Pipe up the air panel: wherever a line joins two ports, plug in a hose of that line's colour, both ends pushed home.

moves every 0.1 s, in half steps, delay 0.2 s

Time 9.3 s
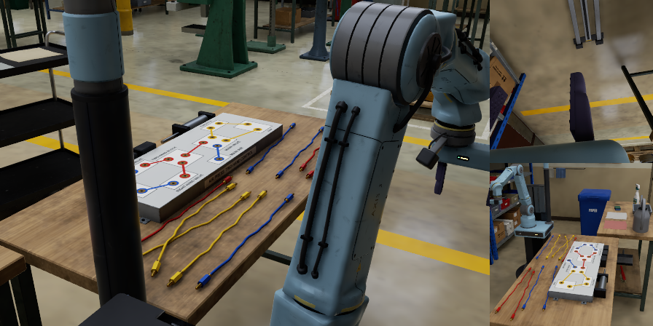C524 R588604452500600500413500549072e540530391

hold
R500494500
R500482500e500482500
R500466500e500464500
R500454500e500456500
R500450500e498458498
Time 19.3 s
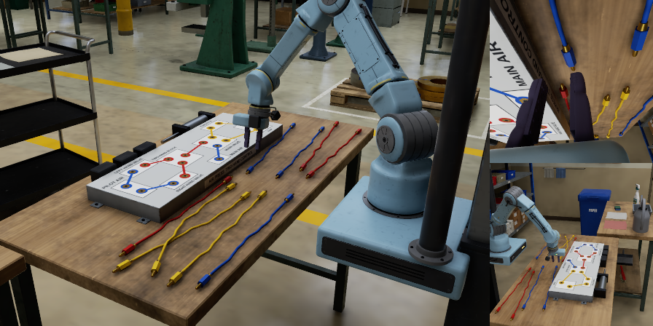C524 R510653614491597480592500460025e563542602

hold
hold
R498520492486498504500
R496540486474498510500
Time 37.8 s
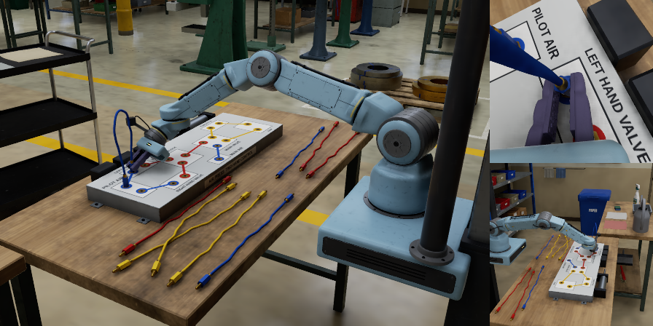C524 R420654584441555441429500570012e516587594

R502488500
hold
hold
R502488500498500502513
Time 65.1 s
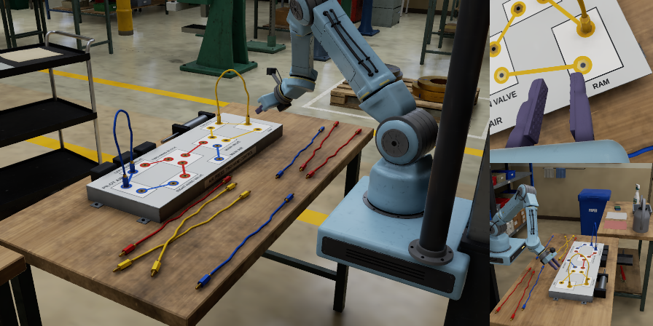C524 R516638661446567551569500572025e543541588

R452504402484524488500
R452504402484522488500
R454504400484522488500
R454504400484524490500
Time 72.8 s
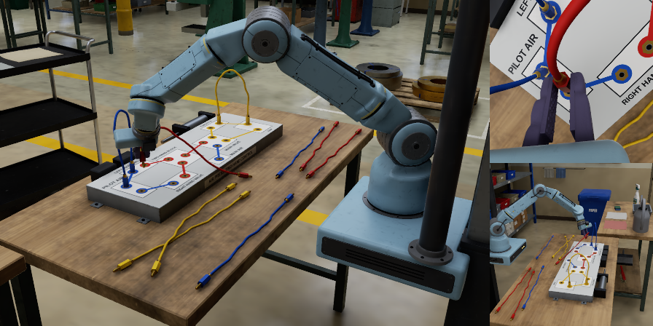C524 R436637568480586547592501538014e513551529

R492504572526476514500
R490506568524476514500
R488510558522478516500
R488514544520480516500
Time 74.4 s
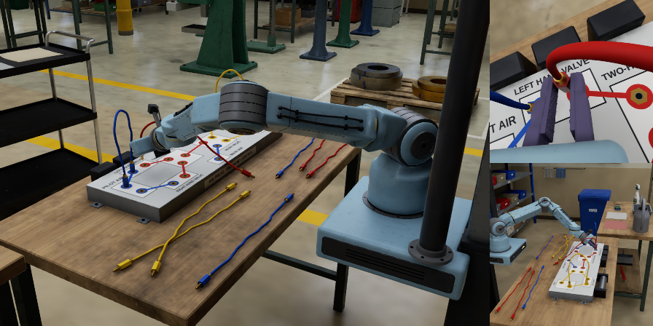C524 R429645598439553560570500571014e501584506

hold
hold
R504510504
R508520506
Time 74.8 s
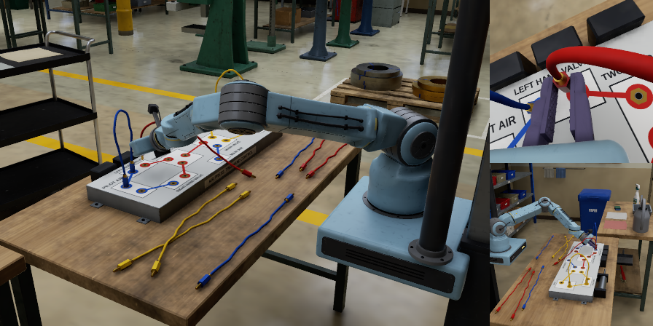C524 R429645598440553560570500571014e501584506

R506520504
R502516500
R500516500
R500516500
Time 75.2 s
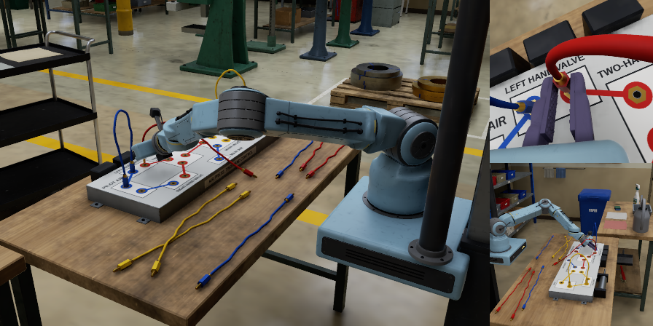C524 R430649598440553560570500571014e500588506

R500516500
R498520500
hold
hold
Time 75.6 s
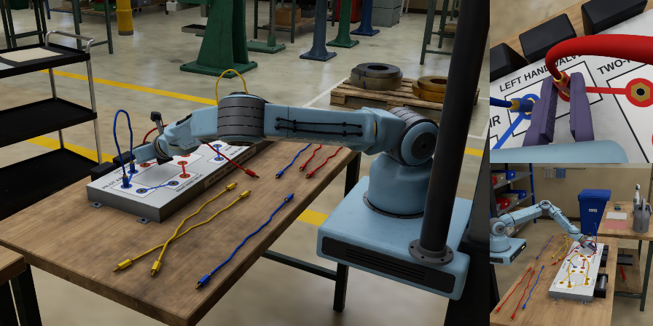C524 R430651598439552560570501571014e500591505

hold
hold
hold
hold
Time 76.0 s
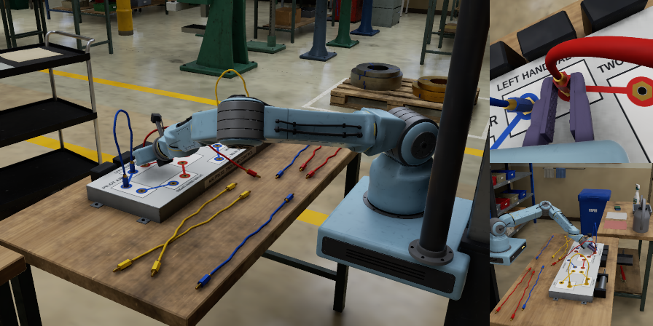C524 R430652598439552560571501571014e500592505

hold
R500520500
R500532500
R500542500
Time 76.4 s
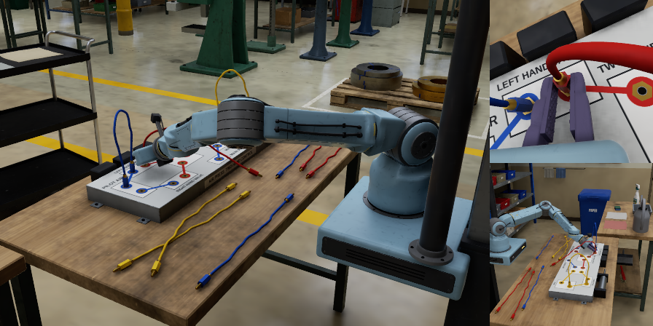C524 R430652598439552560571501571014e500592505

R498552500498498494500
R498552500
R500542500
R500530500
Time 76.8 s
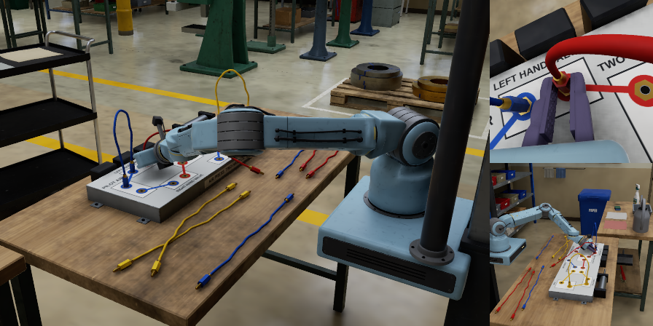C524 R430654598438550560570502571014e499597504

R500516500
R500504500
R500494500
R500492500
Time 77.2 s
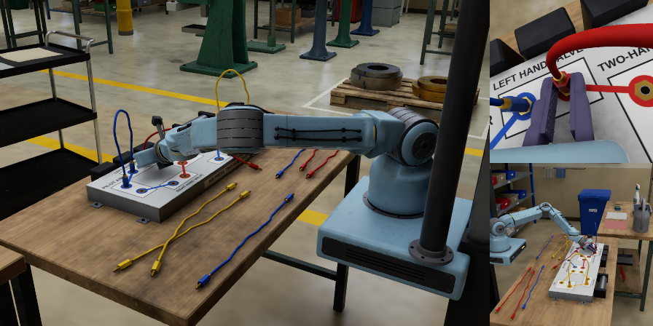C524 R430654598438551560570501571014e500596504

hold
hold
hold
hold
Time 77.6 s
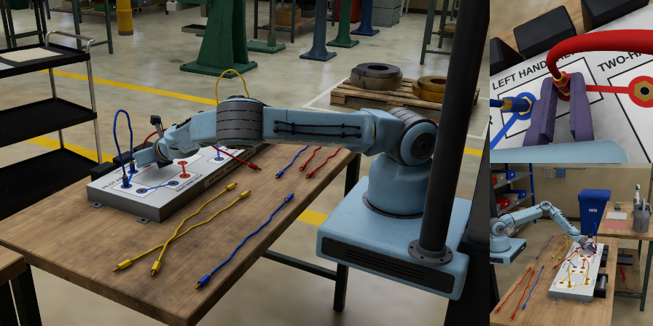C524 R430654598439553559570500571014e500593506

hold
hold
hold
hold
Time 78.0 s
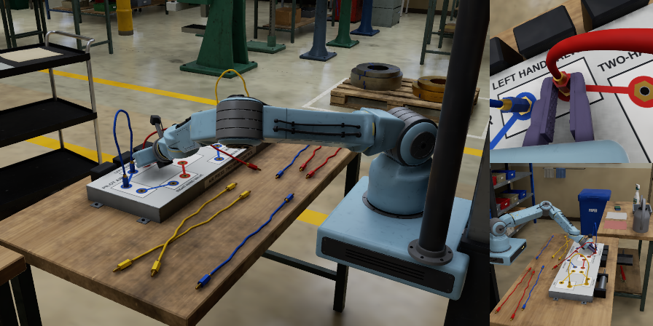C524 R430654598440553559570500571014e500592506

hold
hold
hold
hold
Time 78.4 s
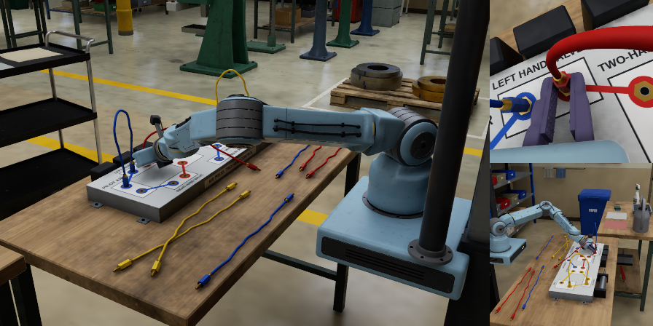C524 R430654598440554559570500571014e500592506

hold
hold
hold
hold
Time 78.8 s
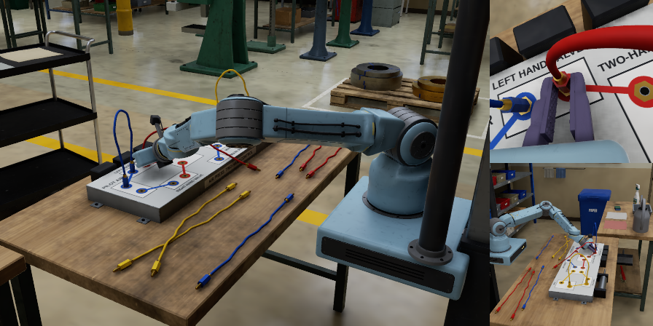C524 R430654598440554559570500571014e500592506

hold
hold
hold
hold
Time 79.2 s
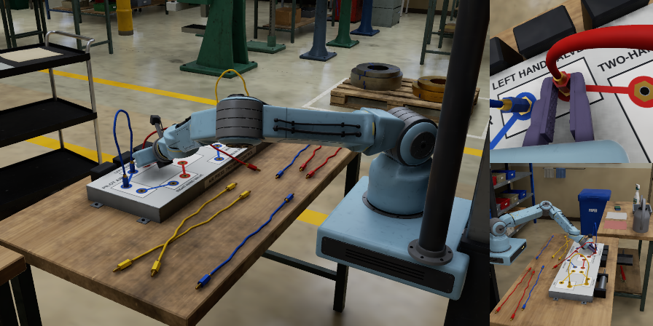C524 R430654598440554559570500571014e500592506

hold
hold
hold
hold
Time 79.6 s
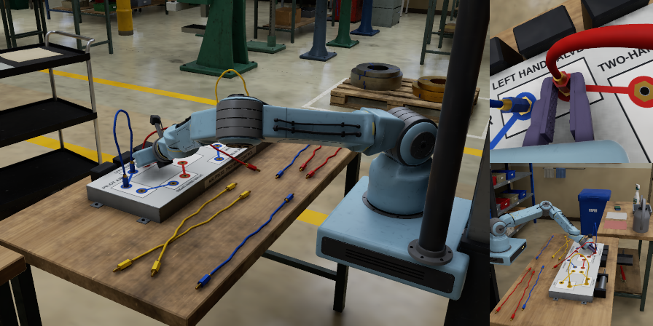C524 R430654598440554559570500571014e500592506

hold
hold
hold
hold
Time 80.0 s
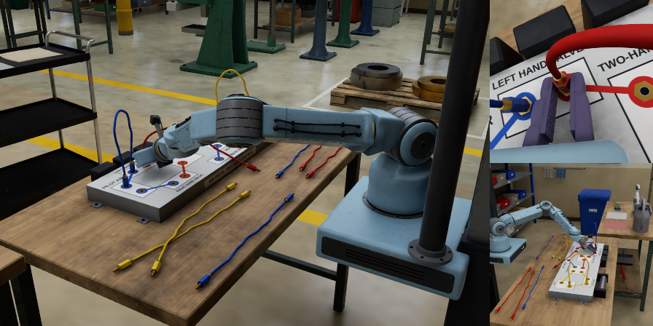C524 R430654598440554559570500571014e500592506

hold
hold
hold
hold
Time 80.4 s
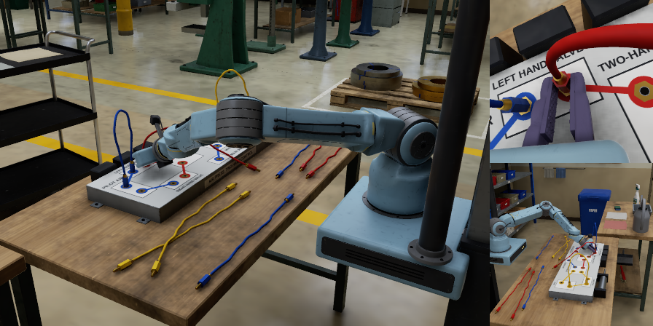C524 R430654598440554559570500571014e500592506

hold
hold
R502492500502500502512
hold
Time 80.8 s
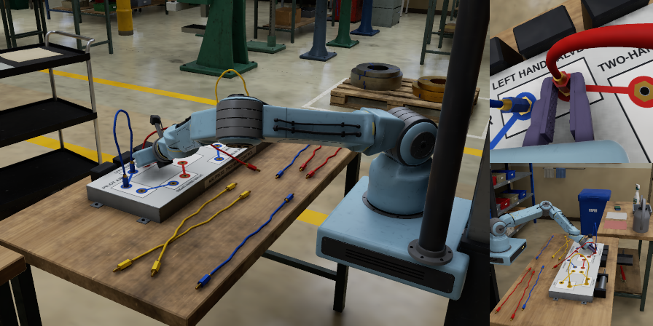C524 R430654598440554559570500571014e500592506

R500494498500500502500
hold
hold
R508488492
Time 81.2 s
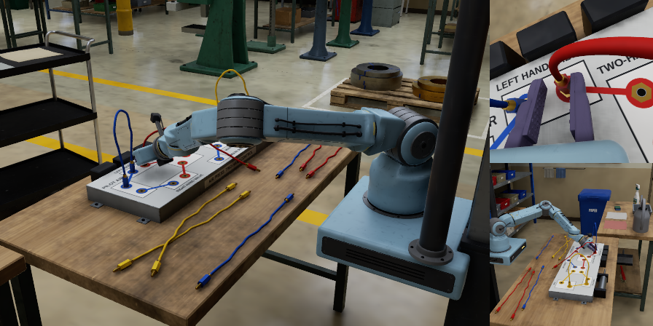C524 R430652599439553560570500571026e500592506

R520464486
R532442480496492494500
R540434476488482486500e534372522
R560448488484476482500e538364546
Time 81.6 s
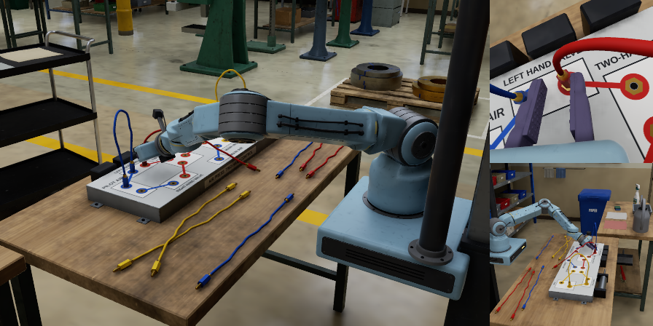C524 R433648596439553559569500572026e501588504

R584470506484474478500e536388558
R596492520484472476500e530412566
R596504528486472476500
R598508532486472476500
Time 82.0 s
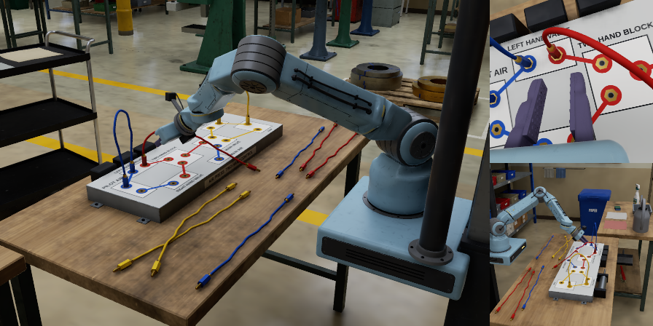C524 R450638595439569538553500585026e510559514

R598508530488472474500
R600508532488472472500
R598510532490474472500
R600512532492474472500
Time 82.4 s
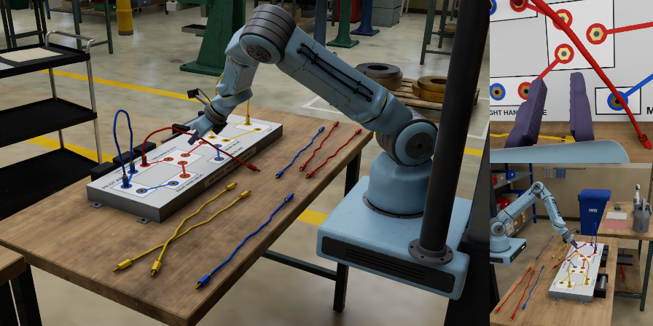C524 R469639601445581522536499593026e513551526

R600512530494472472500e504498548
R596514530494472472500e498508544
R590520530496472472500e492514542
R578522526498472472500e486520534
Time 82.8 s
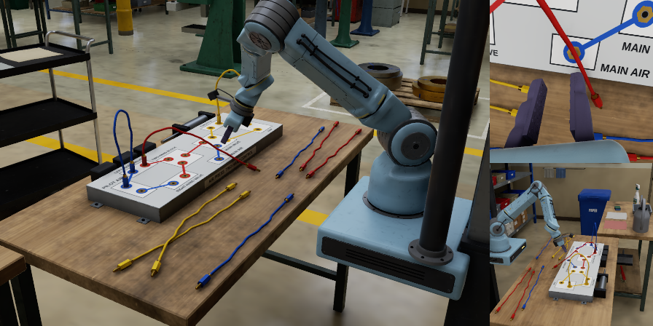C524 R490642607459591507516499599026e516547537

R564526520498472472500e482528524
R540520512500480478500
R516508506
hold
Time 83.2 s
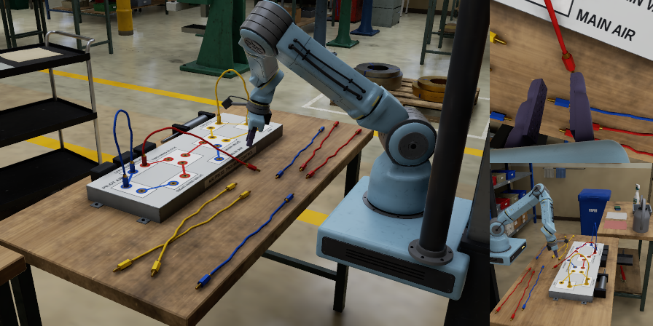C524 R506646612478597499495500600026e513551545

hold
R500506500500500498500
R498532498500500488500
R498558498502500476500
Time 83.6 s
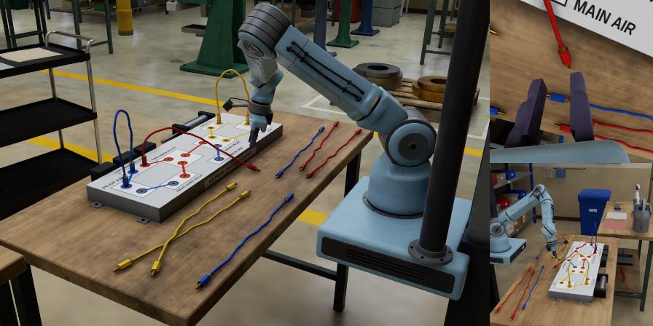C524 R507647613480598499494500600026e513552545

R498566498502500470500
R500556498502502472500
R500544500502502476500
R500536500502500482500
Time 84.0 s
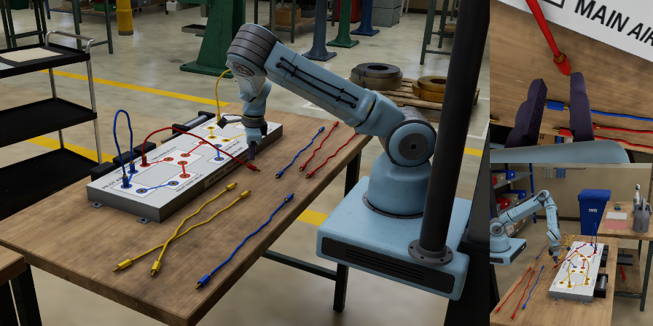C524 R506658612498600500494500600026e506563544

R502526500500500490500
R500518500e492520500
R500514500e494514500
R500512500e496508500
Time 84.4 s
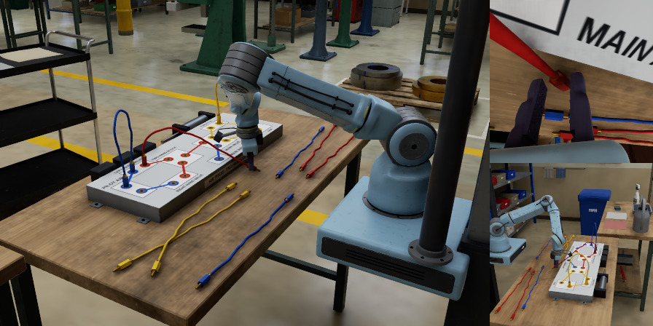C524 R506666612509600500494500600026e501573543

hold
hold
R500500500500500500474
hold
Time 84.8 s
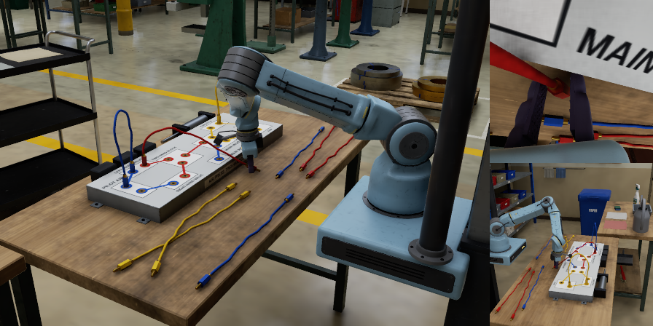C524 R506668612509600500494500600026e501575543

hold
hold
hold
hold
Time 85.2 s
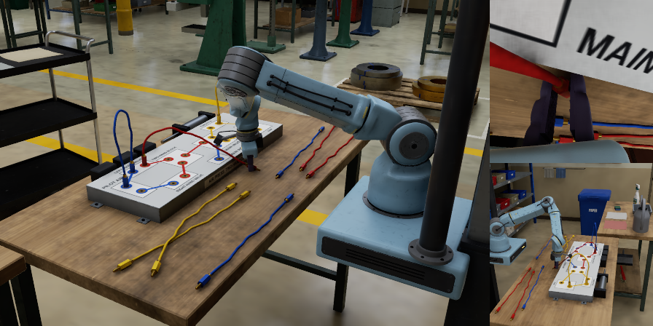C524 R506668612509600500494500600014e501575543

hold
hold
R500478500500496506500
R496456500500494514500
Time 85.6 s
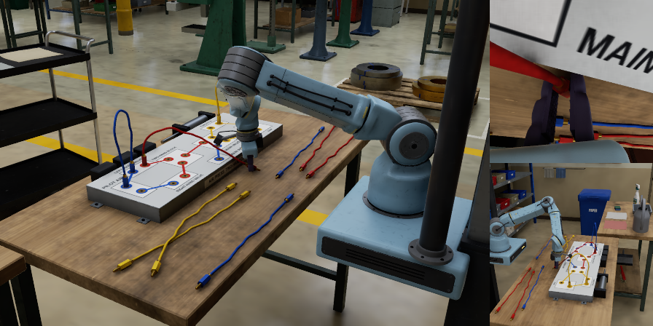C524 R506667612509600500494500600013e501575543

R482442500498490524500
R464438500496488530500
R446438498494486534500e534440514
R434442498494484534500
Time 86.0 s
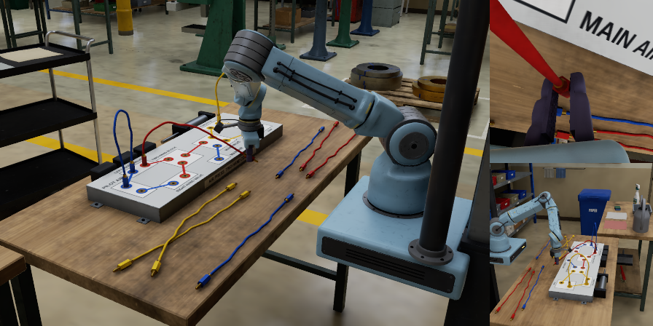C524 R504658612495600500488500599013e504566543

R424448498494484534500
R424454498492486534500
R420460498490486534500
R416466498490486532500
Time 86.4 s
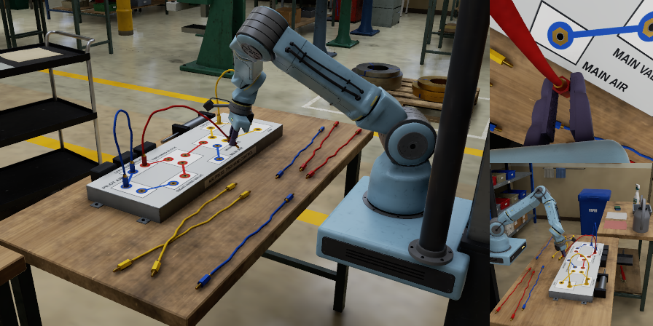C524 R489646612471595493477500597013e511554547

R414476498490486532500
R412484496488484534500e500514542
R412492498486484534500
R412502496486486532500
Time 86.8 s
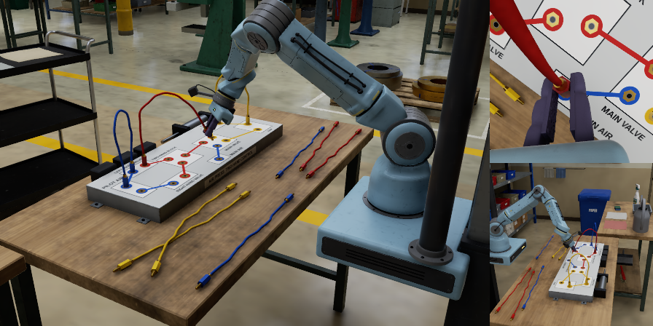C524 R468638612447583480465500594013e515552557

R416510494486486532500
R424520490486486532500
R442528488484486530500
R458530486484486528500
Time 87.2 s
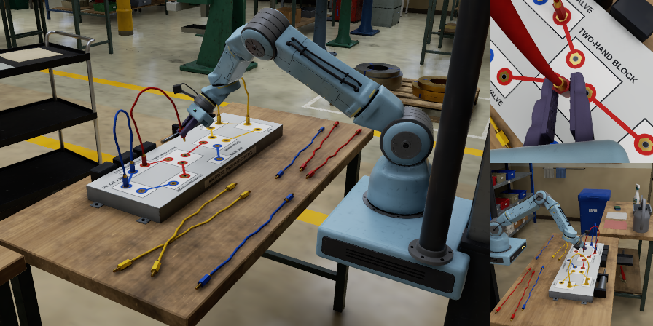C524 R449639610432565466455500589013e513560568

R472530488490492518500
R480528488
R488518492
hold
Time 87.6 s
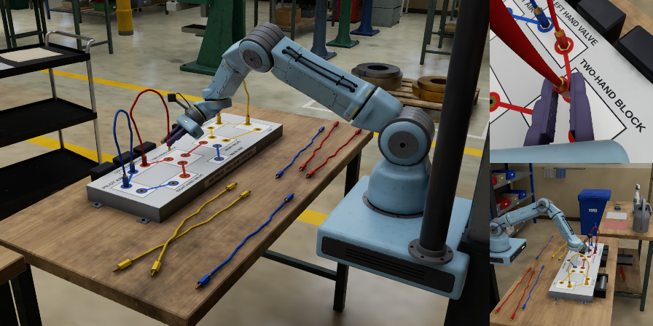C524 R442645608427553457449499586013e513568575

hold
hold
R502510498
R504518498
